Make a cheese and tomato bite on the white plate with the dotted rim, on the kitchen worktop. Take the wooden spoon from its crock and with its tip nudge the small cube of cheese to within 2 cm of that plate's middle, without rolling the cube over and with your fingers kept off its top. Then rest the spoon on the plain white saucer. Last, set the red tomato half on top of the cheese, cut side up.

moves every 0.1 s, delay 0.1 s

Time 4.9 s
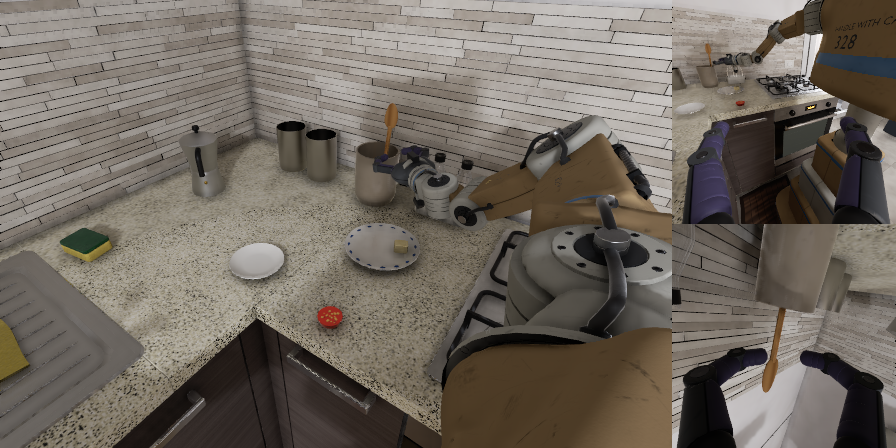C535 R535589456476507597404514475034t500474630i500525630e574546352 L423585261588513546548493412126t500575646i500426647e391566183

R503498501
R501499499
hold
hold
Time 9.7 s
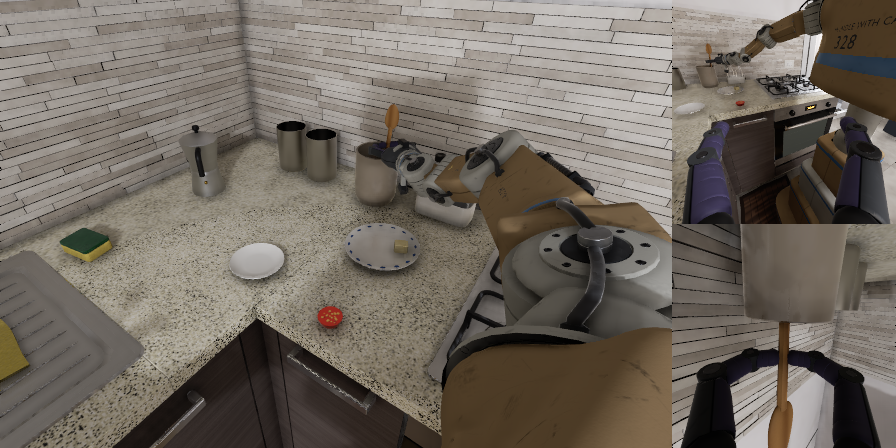C535 R533591474479512597402501479005t500488629i500510630e557553357 L423585261588513546547493412126t500575646i500426647e391566183

hold
Re501507498
hold
Re501509498
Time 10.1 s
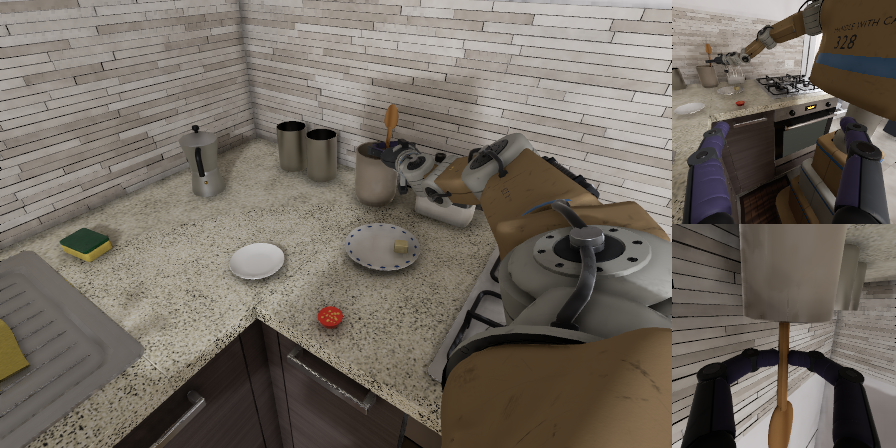C535 R533591474480512597402501479005t500488629i500510630e557553357 L423585261588513546547493412126t500575646i500426647e391566183

hold
Re501510498
hold
Re500510498
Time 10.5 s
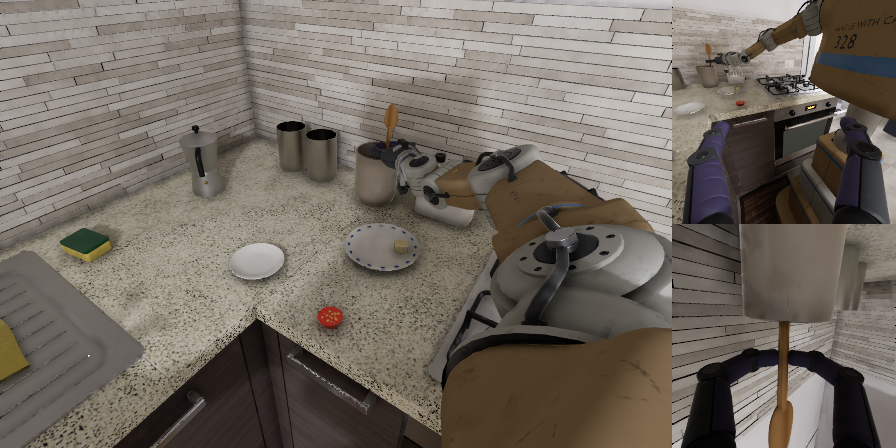C535 R533591474480513597402501479005t500488629i500510630e559557356 L423585261588513546547493412126t500575646i500426647e391566183

hold
Re499511497
hold
Re499511497
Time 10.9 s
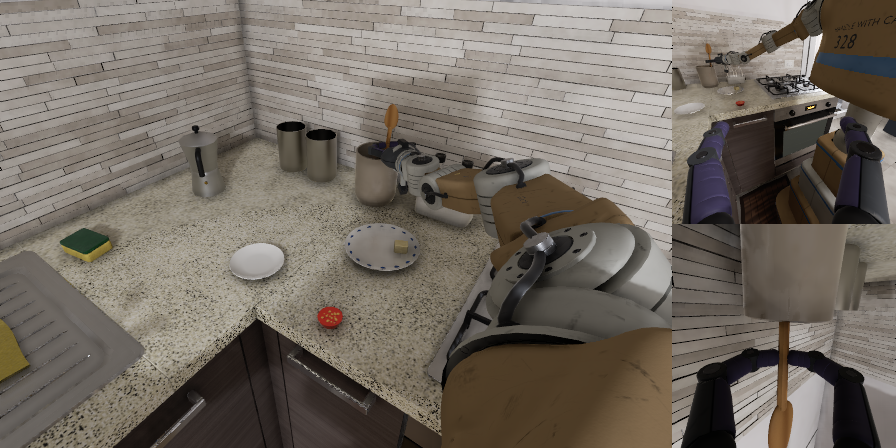C535 R533591474479513597402501479005t500488629i500510630e560559355 L423586261588513546547493412126t500575646i500426647e391566183

hold
Re498512497
Re497513496
Re496512497
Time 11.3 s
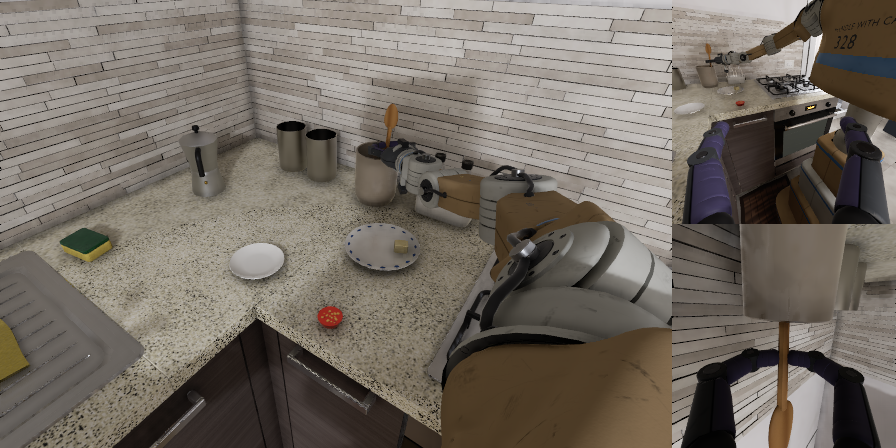C535 R533591474479513597402501479005t500488629i500510630e561563353 L423585261588513546547493412126t500575646i500426647e391566183

Re495511497
Re494512497
Re493512497
Re493511497
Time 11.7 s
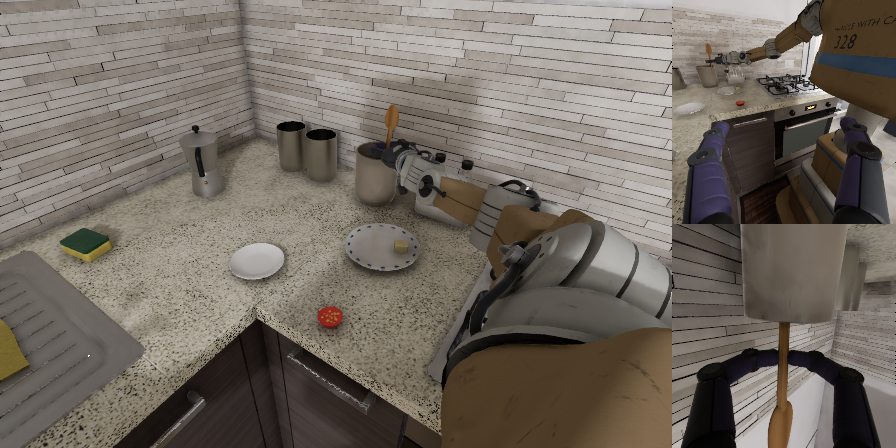C535 R533591474479513597402501479005t500488629i500510630e560568352 L423585261588513546547493412126t500575646i500426647e391566183

Re492511497
R501493497e493510497
R501480496
R502463494
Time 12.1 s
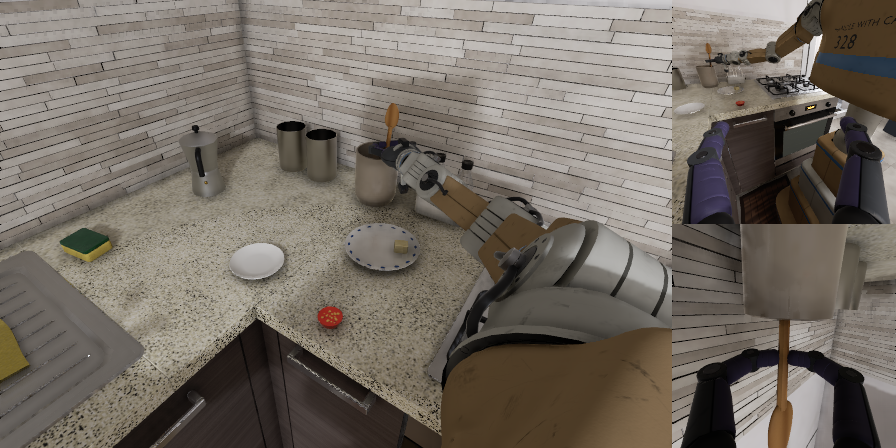C535 R533590473479513597402501479005t500488629i500510630e559572350 L423585261588513546547493412126t500575646i500426647e391566183

R502446492
R501438491
R501433491
R502433488501500499500e513476503
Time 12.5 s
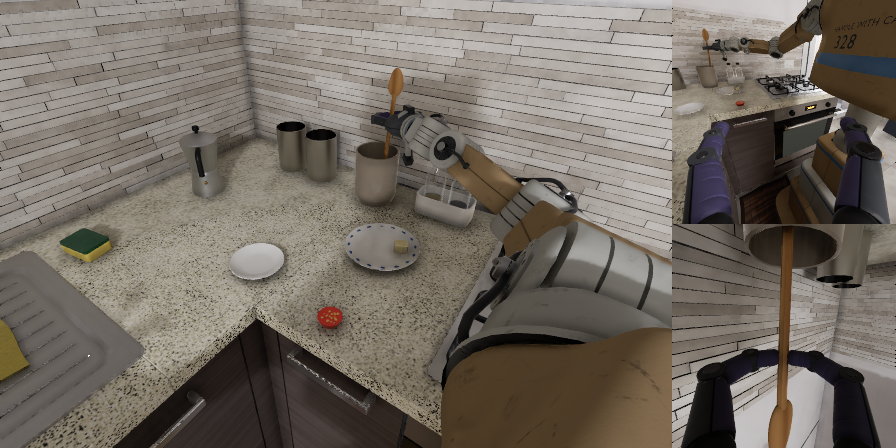C535 R533567471480512597402501479005t500488629i500510630e567566350 L423585261588513546547493412126t500575646i500426647e391566183

R504450475502500490500e516492495
R507471460503500480500e522507485 L501498498
R510488451505500473500e525518477
R511500450506500470500e523522474
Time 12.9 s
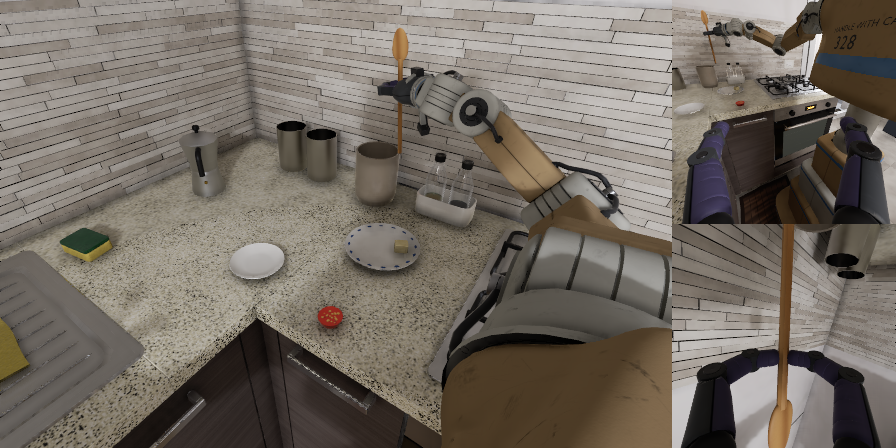C535 R536549456483512598406526480005t500488629i500510630e578564344 L423585261588513546547493412126t500575646i500426647e391566183

R512506451506500468500
R511509455505501469500
R510513458505501468500i500487492
R509516463504501468500
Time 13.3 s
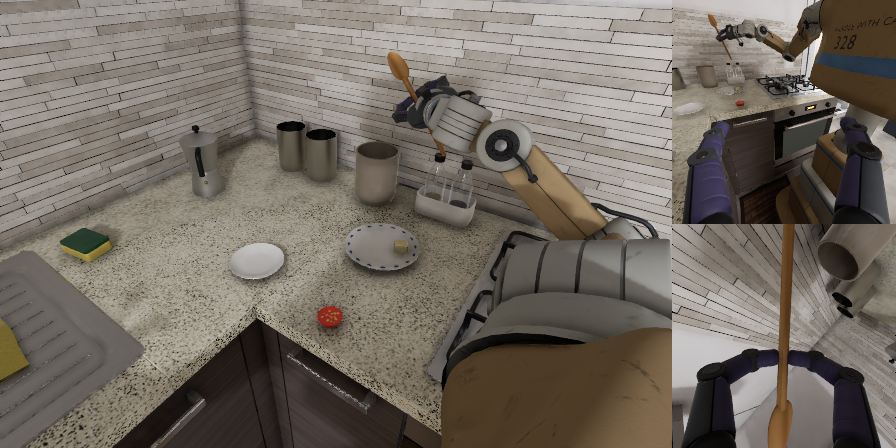C535 R540552439488511599424563484005t500488629i500510630e586571335 L423585261588513546547493412126t500575646i500426647e391566183

R509519467503501468500
R510521470503501468500
R509523475503501469500
R509526479502501469500
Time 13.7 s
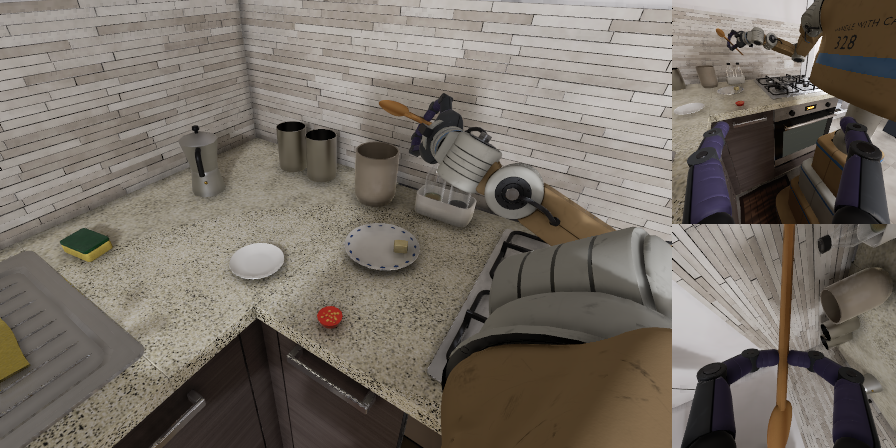C535 R544562425495510599467594489005t500488629i500510630e595572322 L423585262588513546547493412126t500575646i500426647e391566183

R510527483502501469500e501510488
R510529487502501468500e495516491
R508530491501502468500e495509499
R508532495501502468500e496501506
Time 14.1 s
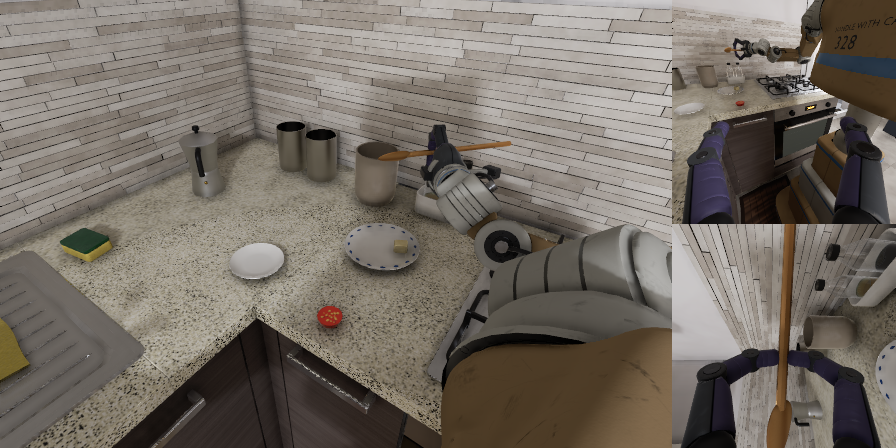C535 R547573420500509600507599491005t500488629i500510630e596575318 L423585262588513546547493412126t500575646i500426647e391566184

R509533499500502468500
R508534502499502469500e491501514
R506536505499502470500e490482533
R505534506499502472500e485467548
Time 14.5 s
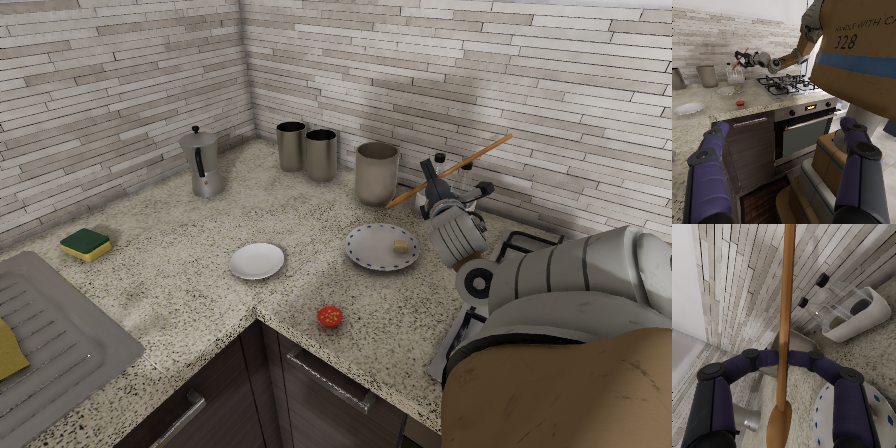C535 R550589420507509599551585489005t500488629i500510630e594575321 L423585262588513546548493412126t500575646i500426647e391566184

R506526506499502477500e480471544
R506516504499502483500e480482531
R504507501499501491500e488492516
R502501499500501496500e494497507
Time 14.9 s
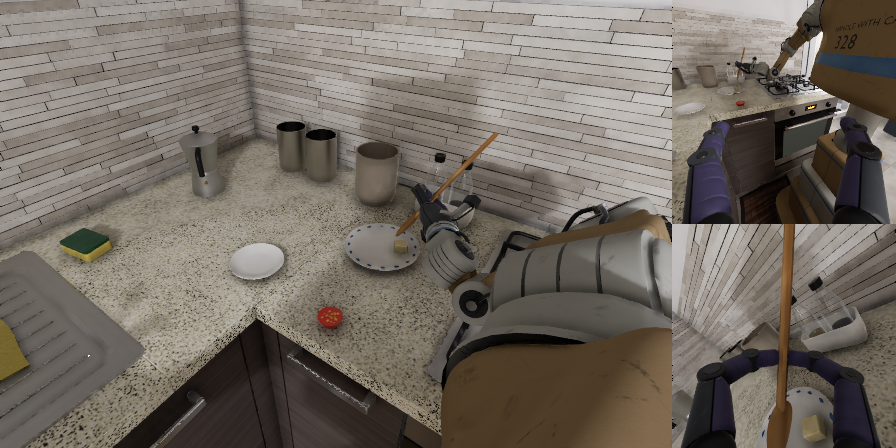C535 R553600423510506599575566488005t500488629i500510630e587565337 L423585261588513546548493412126t500575646i500426647e391566183

Re498500502
hold
R500499499499500500500
hold
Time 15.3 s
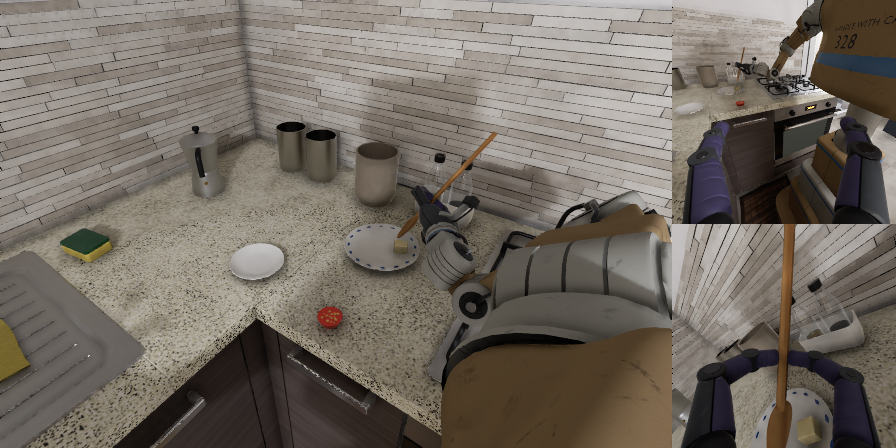C535 R553600423511506599575564487005t500488629i500510630e586564339 L423586261588513546548493412126t500575646i500426647e391566183

hold
R500498498
R501499499
R508502504
R516505510
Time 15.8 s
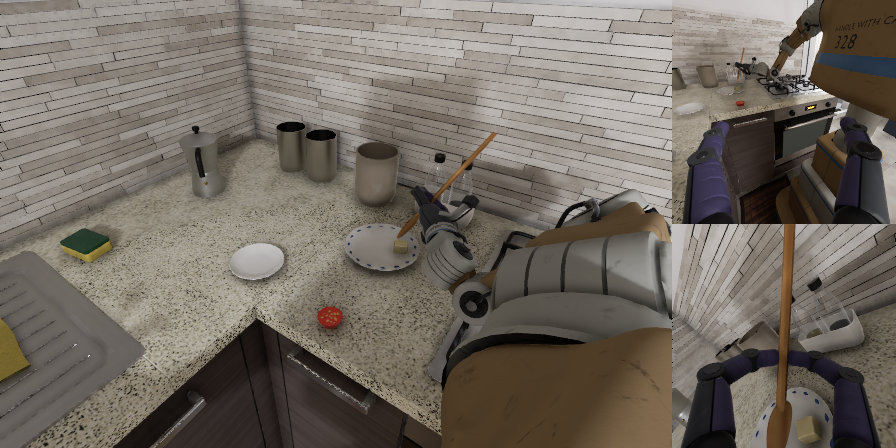C535 R553601423511507599576564487005t500488629i500510630e586563339 L423585261588513546547493412126t500575646i500426647e391566183

R521508515
R523511516
R519516512
R513520507
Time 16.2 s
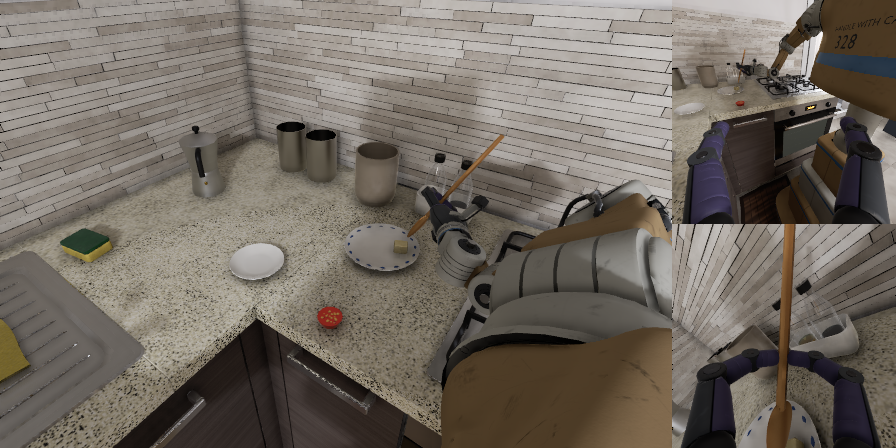C535 R561605430511506599576564488005t500488629i500510630e586561340 L423585261588513546547493412126t500575646i500426647e391566183

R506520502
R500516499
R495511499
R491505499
